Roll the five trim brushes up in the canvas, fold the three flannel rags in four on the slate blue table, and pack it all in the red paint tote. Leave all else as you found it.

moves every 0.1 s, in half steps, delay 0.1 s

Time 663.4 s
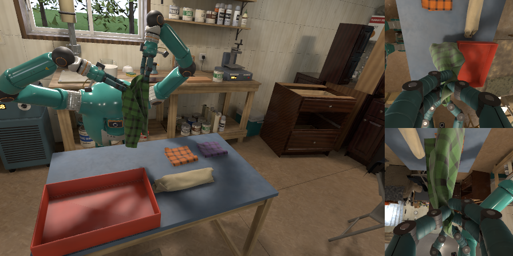C528 R436575466580550534457509590000t500494643i512506645m488507645e325584448 L457562477490596473542479412000t500505645i512497647m488497647e499559530

R500500500500500500500 L502500501
hold
hold
R500500500
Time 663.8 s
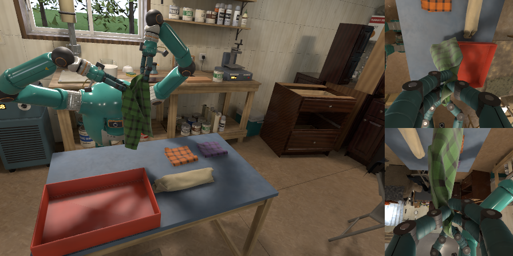C528 R436575466580550534457509590000t500494643i512506645m488507645e325584449 L457562477491596473542479412000t500505645i512497647m488497647e499559530

hold
hold
hold
hold
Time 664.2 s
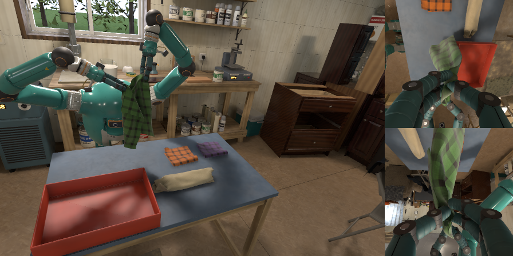C528 R436575466580550534457509590000t500494643i512506645m488507645e325584448 L457562477490596473542479412000t500505645i512497647m488497647e499559530

hold
hold
hold
hold
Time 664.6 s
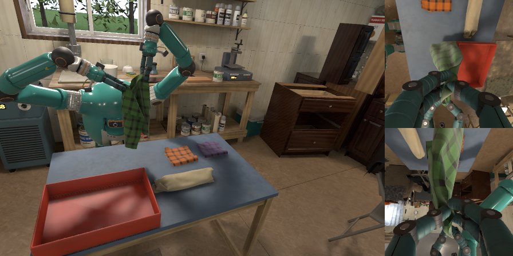C528 R436575466580550534457509590000t500494643i512506645m488507645e325584448 L457562477490596473542479412000t500505645i512497647m488497647e499559530

hold
hold
hold
hold
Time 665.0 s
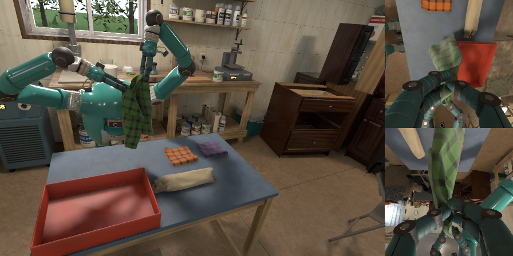C528 R436575466580550534457509590000t500494643i512506645m488507645e325584448 L457562477490596473542479412000t500505645i512497647m488497647e499559530

hold
hold
hold
hold
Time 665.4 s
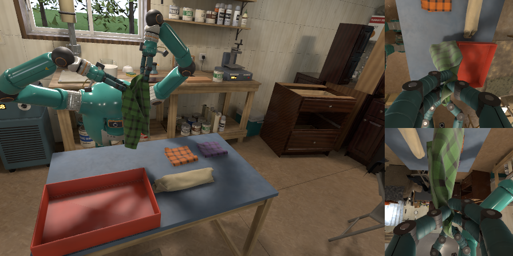C528 R436575466580550534457509590000t500494643i512506645m488507645e325584448 L457562477490596473542479412000t500505645i512497647m488497647e499559530

hold
hold
hold
Rt500514492i500487494m500487494
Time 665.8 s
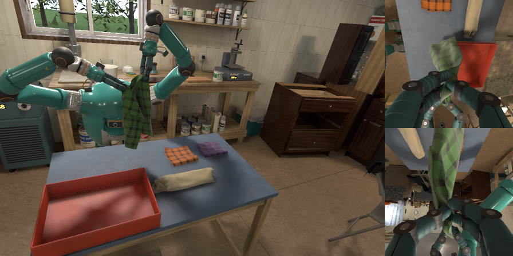C528 R436575466580550534457509590000t500494643i512506645m488507645e325584448 L457562477490596473542479412000t500505645i512497647m488497647e499559530

Rt500511495i500490496m500490496
Rt500510495i500491496m500491496
R498500499t500506497i500494497m500494497
Rt500498501i500501500m500501500
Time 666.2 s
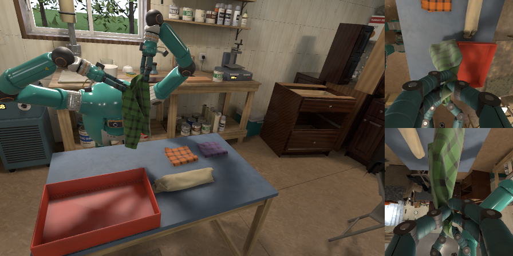C528 R436575466580550534457509590000t500494643i512507645m488507645e325584448 L457562477490596473542479412000t500505645i512497647m488497647e499559530

R497500498t500491502i500508501m500507501
R496500499t500491502i500507501
R496500499t500488502i500510501m500510501
R494500498t500495501i500505501m500505501
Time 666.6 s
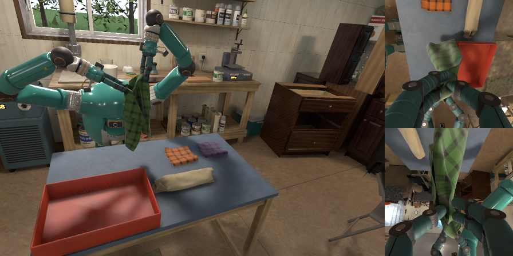C528 R435575466580550534457509590013t500484645i512514646m488514646e324584449 L457562477490596473542479412000t500505645i512497647m488497647e499559530

R485500493501500498500t500493500i500507500m500507500
R474500487502500497500t500497500i500504500m500503500
R465502483502500497500t500494500i500506500m500506500
R462504483502500497500t500497500i500504500m500504500
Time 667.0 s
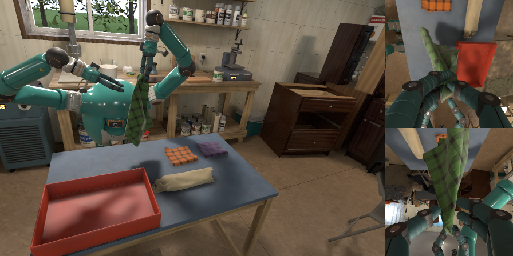C528 R430576463581548534457508590025t500478645i512521646m488520646e320586449 L457562477490596473542479412000t500505645i512497647m488497647e499559530

R464512484504500498500t500494500i500506500m500506500
R466524486504500498500t500497500i500503500m500503500e462514513
R470538489505498497500t500496500i500504500m500504500
R476548491505498497500
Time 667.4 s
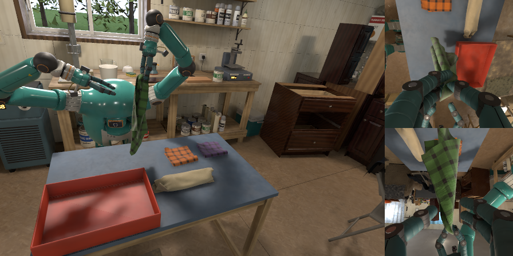C528 R423579460582546535457507590034t500474645i512525647m488525647e313589451 L457562477490596473542479412000t500505645i512497647m488497647e499559530

R481552492505500497500
R481554495505500497500t500499500
R485556496505500497500t500499500i500501500m500501500
R490556497505500494500
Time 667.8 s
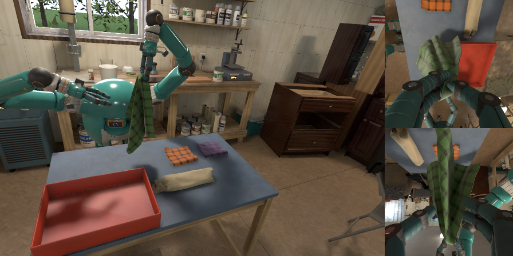C528 R419591459583542538457504590038t500472645i512527647m488527647e305595453 L457562477490596473542479412000t500505645i512497647m488497647e499559530

R497556500505500494500
R503558502505500497500
R508556503505500497500
R510556503505500497500e499536492
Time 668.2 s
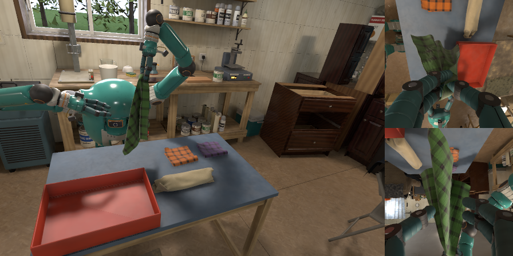C528 R419603459584537539457502590040t500471645i512528647m488528647e300600455 L457562477490596473542479412000t500505645i512497647m488497647e499559530

R510546503505500497500
R506534502
R503516502501500498500
R502506501
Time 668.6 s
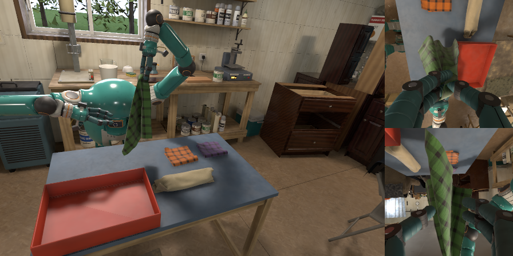C528 R420612460585534540457500590040t500471645i512528647m488528647e300606454 L457562477490596473542479412000t500505645i512497647m488497647e499559530

hold
hold
hold
hold
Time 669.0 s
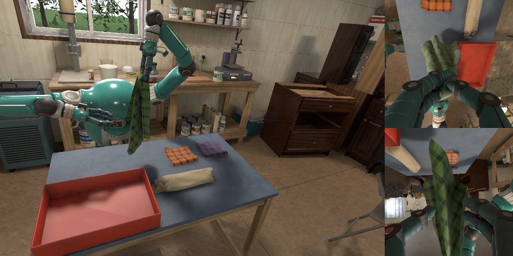C528 R420612460585534540457500590040t500471645i512528647m488528647e300606454 L457562477490596473542479412000t500505645i512497647m488497647e499559530

hold
hold
hold
hold
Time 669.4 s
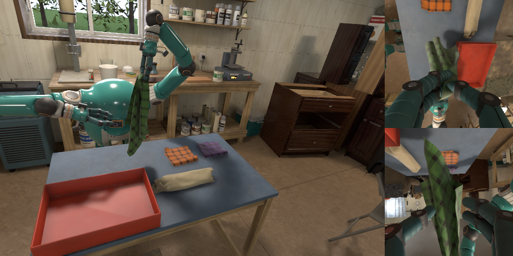C528 R420612460585534540457500590040t500471645i512528647m488528647e300606454 L457562477490596473542479412000t500505645i512497647m488497647e499559530

hold
hold
hold
hold
